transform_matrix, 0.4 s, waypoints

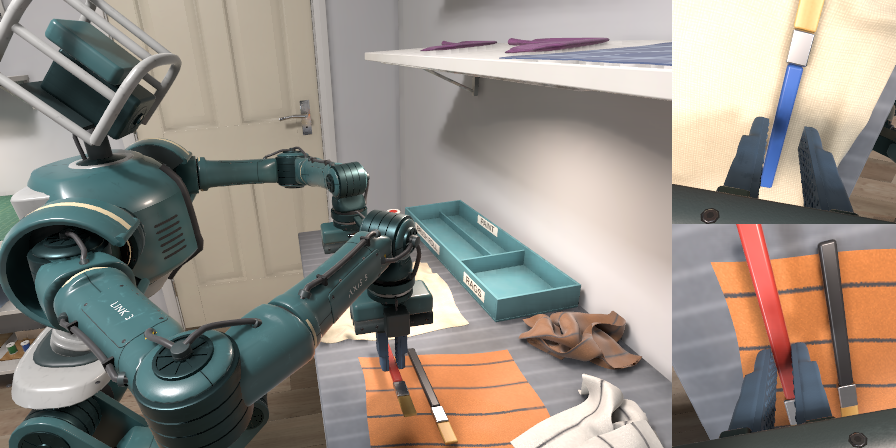R 466 -266 52, 1 1 -100, 100 0 1, 13. L 450 -18 55, 0 0 -100, -100 -1 0, 24. Base. Camera 345 -774 498, 9 92 -39, 99 -13 -7
right matrix: 0.000 1.000 0.009 0.466 1.000 0.000 0.011 -0.266 0.011 0.009 -1.000 0.052; gripper: 0.013
left matrix: 0.009 -1.000 0.001 0.450 -1.000 -0.009 -0.005 -0.018 0.005 -0.001 -1.000 0.055; gripper: 0.024
base: 0.000 0.000 0.000

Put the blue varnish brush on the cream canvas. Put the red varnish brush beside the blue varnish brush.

right matrix: -0.001 1.000 0.009 0.465 1.000 0.001 0.011 -0.123 0.011 0.009 -1.000 0.051; gripper: 0.011
left matrix: 0.010 -1.000 0.004 0.431 -1.000 -0.010 -0.005 0.139 0.005 -0.004 -1.000 0.080
